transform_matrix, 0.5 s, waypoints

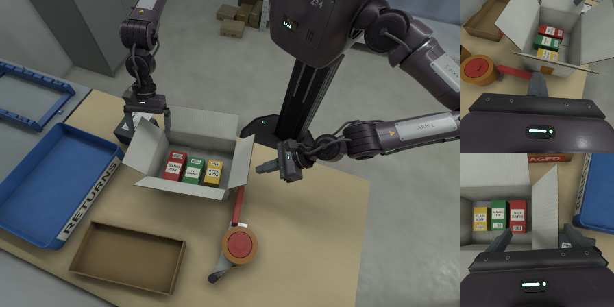R 658 -146 159, 38 32 -87, 63 -77 -1, 110. L 498 196 153, 54 -55 -64, -71 -71 0, 0. Base. Camera 789 354 834, -34 -34 -88, -71 70 1
right matrix: 0.671 0.634 0.385 0.658 0.546 -0.773 0.322 -0.146 0.501 -0.005 -0.865 0.159; gripper: 0.110
left matrix: 0.453 -0.706 0.544 0.498 -0.448 -0.708 -0.546 0.196 0.771 0.004 -0.637 0.153; gripper: 0.000
base: 0.000 0.000 0.000

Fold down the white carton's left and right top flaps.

right matrix: 0.671 0.634 0.385 0.636 0.551 -0.773 0.314 -0.115 0.496 0.002 -0.868 0.171
left matrix: 0.453 -0.706 0.544 0.521 -0.448 -0.708 -0.546 0.162 0.771 0.004 -0.637 0.167
